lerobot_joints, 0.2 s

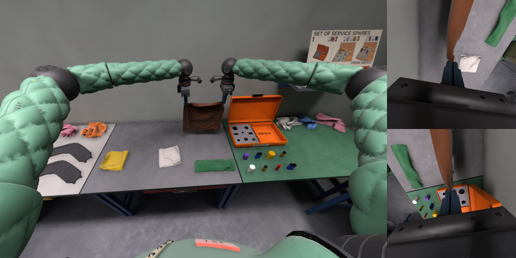R joints 95 46 -100 95 92 -84 -40, 840 -264 1128, 0 0 -100, 100 -2 0, 2. L joints 93 22 -96 87 92 -85 -26, 845 -23 1127, 0 0 -100, -100 2 0, 2. Torso joints 818. Base. Head -5 44. Camera 150 -10 1580, 71 -6 -70, -9 -100 0
{"right_j1.pos": 95.1, "right_j2.pos": 46.3, "right_j3.pos": -99.5, "right_j4.pos": 95.4, "right_j5.pos": 92.3, "right_j6.pos": -83.7, "right_j7.pos": -40.1, "right_grip.pos": 2, "left_j1.pos": 92.7, "left_j2.pos": 22.2, "left_j3.pos": -96.3, "left_j4.pos": 87.1, "left_j5.pos": 92.4, "left_j6.pos": -84.6, "left_j7.pos": -26.5, "left_grip.pos": 2, "t1.pos": 817.6, "forward.pos": 0.0, "left.pos": 0.0, "turn_left.pos": 0.0, "pan.pos": -5.0, "tilt.pos": 43.9}

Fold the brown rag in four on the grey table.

{"right_j1.pos": 95.1, "right_j2.pos": 46.3, "right_j3.pos": -99.5, "right_j4.pos": 95.4, "right_j5.pos": 92.3, "right_j6.pos": -83.7, "right_j7.pos": -40.1, "right_grip.pos": 1, "left_j1.pos": 92.7, "left_j2.pos": 22.2, "left_j3.pos": -96.3, "left_j4.pos": 87.1, "left_j5.pos": 92.4, "left_j6.pos": -84.6, "left_j7.pos": -26.5, "left_grip.pos": 0, "t1.pos": 817.6, "forward.pos": 0.0, "left.pos": -0.1, "turn_left.pos": 0.0, "pan.pos": -5.1, "tilt.pos": 44.0}
